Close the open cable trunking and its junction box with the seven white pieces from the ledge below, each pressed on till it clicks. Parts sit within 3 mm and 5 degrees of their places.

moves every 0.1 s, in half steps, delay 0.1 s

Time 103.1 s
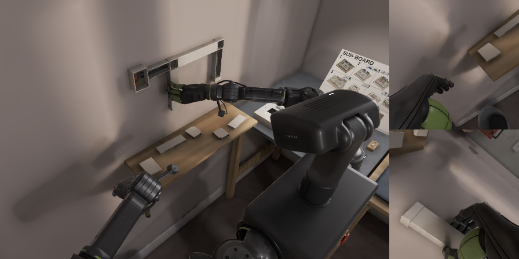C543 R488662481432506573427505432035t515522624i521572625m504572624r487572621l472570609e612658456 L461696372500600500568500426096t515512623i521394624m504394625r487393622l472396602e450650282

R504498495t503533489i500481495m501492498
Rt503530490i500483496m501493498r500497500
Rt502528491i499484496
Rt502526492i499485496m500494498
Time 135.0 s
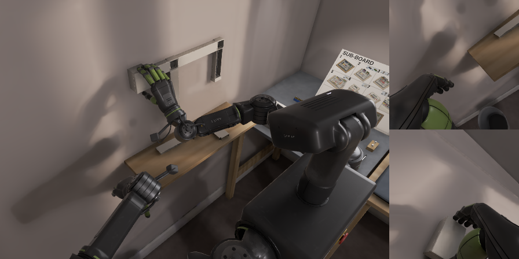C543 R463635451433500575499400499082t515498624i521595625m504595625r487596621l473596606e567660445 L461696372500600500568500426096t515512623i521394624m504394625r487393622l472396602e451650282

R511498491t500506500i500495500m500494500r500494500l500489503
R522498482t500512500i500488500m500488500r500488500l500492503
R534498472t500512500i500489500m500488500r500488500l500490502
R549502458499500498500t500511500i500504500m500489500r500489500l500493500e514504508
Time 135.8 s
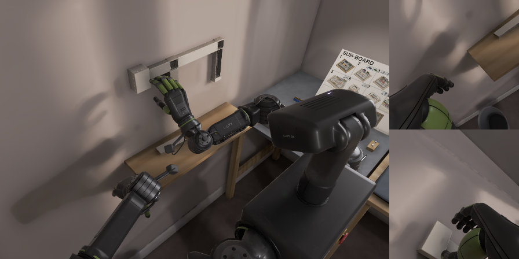C543 R476638439433505574496400503052t515515625i521583626m504581625r487580621l472582609e572661447 L461696372500600500567500426096t515512623i521394624m504394625r487393622l472396602e451650282

R553532476475502478500t500505500i500497500m500499500e512510504
R546538487472500475500t500493501i500497500m500502501
R540542496472500475500t499486502m500504501
R532548506471500476500
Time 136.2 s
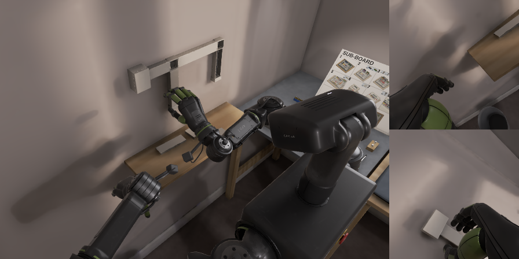C543 R487646432435527571482404520041t515522624i521579626m504577625r487580621l472581609e576664449 L461696372500600500568500426096t515512623i521394624m504394625r487393622l472396602e451650282

R525550510471500476500
R521550518470502474500e521512508
R514552522471500476500e519506504
R509552525471500476500
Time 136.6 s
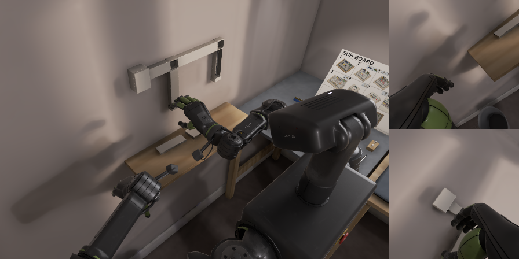C543 R493658434443554562465416541050t515515625i521579626m504579625r487580621l472581609e580668450 L461696372500600500567500426096t515512623i521394624m504394625r487393622l472396602e450650282

R505552527471500476500
R502552529471500476500
R500554531472500475500
R496552531472500475500
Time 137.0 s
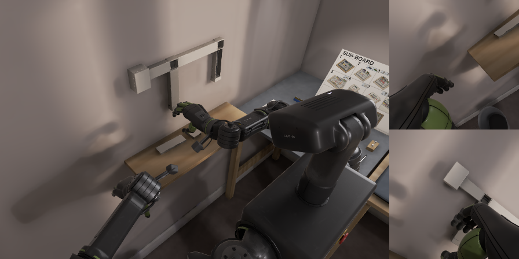C543 R494671439455575548452434558050t515515625i521579626m504579625r487580621l472581609e585671451 L461696372500600500567500426096t515512623i521394624m504394625r487393622l472396602e451650282

R494552532471500476500e508502502
R492552533471500476500e502500499
R490550532471500476500e499504498
R487552532471500476500e491502496
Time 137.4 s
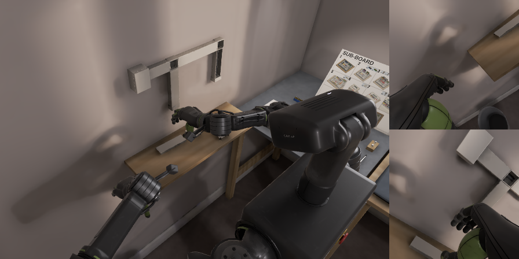C543 R493683446470591529442459570050t515515625i521579626m504579625r487580621l472581609e587672451 L461696372500600500568500426096t515512623i521394624m504394625r487393622l472396602e451650282

R485552533472500478500
R482554535475500478500
R480560536476500480500
R477566538480500484500
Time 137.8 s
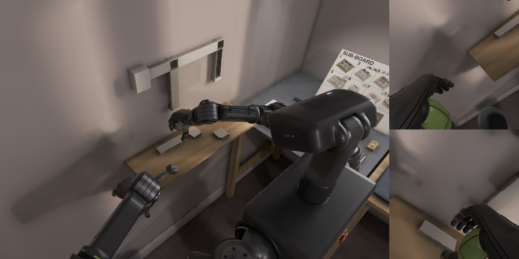C543 R490696452487599508437486576050t515515625i521579626m504579625r487580621l472581609e584673450 L461696372500600500568500426096t515512623i521394624m504394625r487393622l472396602e451650282

R475568539488500489500
R479564534494500494500
R482552528
R488534519
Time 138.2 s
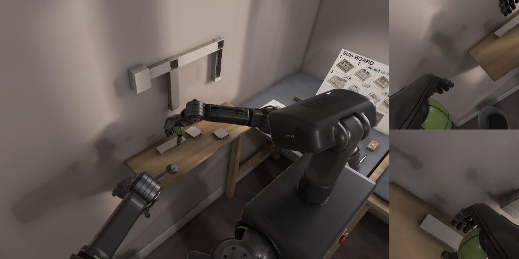C543 R485711460497600496436501577050t515515625i521579626m504579625r487580621l472581609e579676447 L461696372500600500568500426096t515512623i521394624m504394625r487393622l472396602e451650282

R494520509
R498508504
R501500502
hold
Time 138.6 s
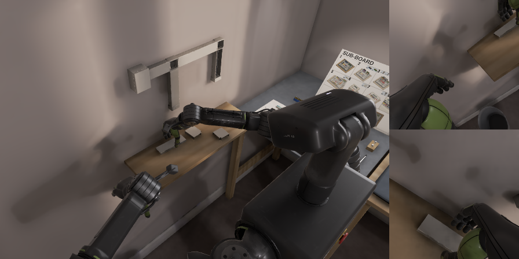C543 R483716463496600497436500577050t515515625i521579626m504579625r487580621l472581609e577678445 L461696372500600500567500426096t515512623i521394624m504394625r487393622l472396602e451650282

hold
R501502502
R499506506
R497514507
R496518505498502501500
